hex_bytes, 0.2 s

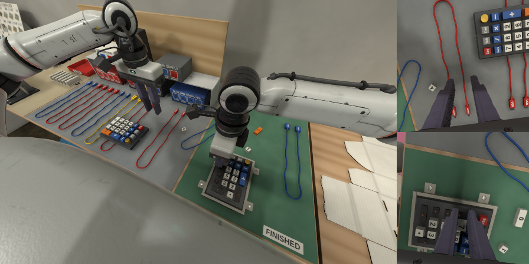R 70 391 193, 0 100 1, 37 -1 93, 17. L -164 329 365, 0 100 0, -91 0 41, 30. Base. Head 25 52. Camera 457, 0 79 62, 100 0 0

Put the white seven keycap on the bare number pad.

8317C98617FB7F06D8FFF800800800800800800C41800800800800800
